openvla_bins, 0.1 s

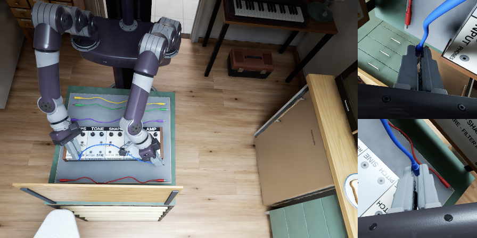R -389 137 988, 25 88 41, -48 48 -73, 9. L -84 173 1046, 37 68 63, -9 -65 76, 9. Base. Camera 1111, 14 -43 -89

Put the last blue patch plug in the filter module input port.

131 124 129 130 132 124 0 127 125 125 120 117 130 0 128 128 128
